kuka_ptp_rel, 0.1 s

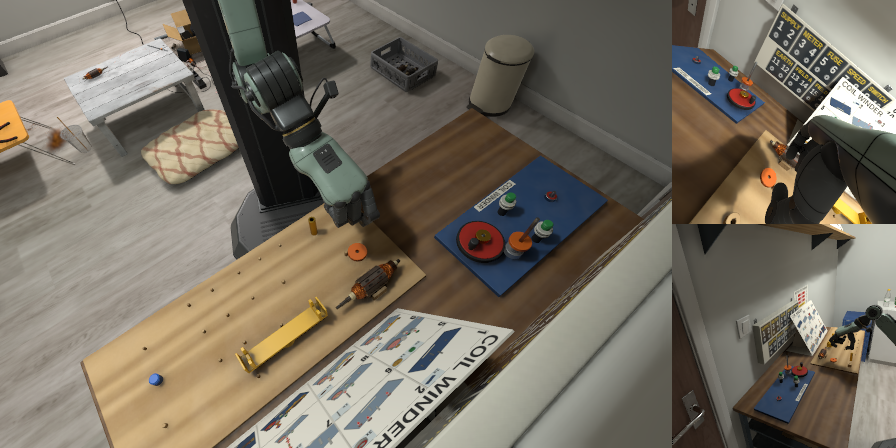R joints -7 0 129 13 -90 -16, 520 120 108, 6 3 -100, 89 46 7, 24, tips 22 26 129, 22 87 130, 8 52 89, -13 48 79. Torso joints 697. Base. Camera 902 35 673, -54 9 -84, 23 97 -5

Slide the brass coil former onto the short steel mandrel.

PTP_REL {A1 3.48, A2 -1.43, A3 0.55, A4 2.46, A5 0.17, A6 -2.98}
GRIP(24.3)
